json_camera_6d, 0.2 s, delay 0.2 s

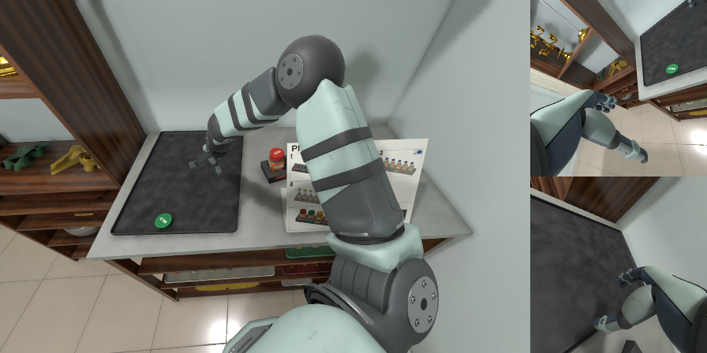R -172 -37 690, 1 66 75, -52 -64 56, 68, tips 13 -1 104, 20 79 105, 5 80 105, -8 34 55. L -382 186 262, 0 66 75, 62 59 -51, 81, tips 13 10 103, 18 -89 104, 3 -89 105, -11 -90 102. Base. Head -39 49. Camera 642, 0 -66 -75
{"right": {"position": [-0.172, -0.037, 0.690], "rotation": [-0.854, 0.395, -0.338, -0.520, -0.642, 0.563], "gripper": 0.068, "thumb": [0.013, -0.001, 0.104], "index": [0.020, 0.079, 0.105], "middle": [0.005, 0.080, 0.105], "ring": [-0.008, 0.034, 0.055]}, "left": {"position": [-0.382, 0.186, 0.262], "rotation": [0.781, -0.469, 0.412, 0.624, 0.588, -0.514], "gripper": 0.081, "thumb": [0.013, 0.010, 0.103], "index": [0.018, -0.089, 0.104], "middle": [0.003, -0.089, 0.105], "ring": [-0.011, -0.090, 0.102]}, "base": [0.000, 0.000, 0.000], "head": [-0.676, 0.849]}

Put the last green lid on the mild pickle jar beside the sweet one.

{"right": {"position": [-0.237, 0.019, 0.670], "rotation": [-0.653, 0.568, -0.500, -0.757, -0.490, 0.432], "gripper": 0.068, "thumb": [0.013, -0.001, 0.104], "index": [0.020, 0.080, 0.106], "middle": [0.005, 0.080, 0.105], "ring": [-0.008, 0.034, 0.055]}, "left": {"position": [-0.382, 0.186, 0.262], "rotation": [0.781, -0.468, 0.413, 0.624, 0.589, -0.514], "gripper": 0.081, "thumb": [0.013, 0.010, 0.103], "index": [0.018, -0.089, 0.104], "middle": [0.003, -0.089, 0.105], "ring": [-0.011, -0.090, 0.102]}, "base": [0.000, 0.000, 0.000], "head": [-0.674, 0.849]}
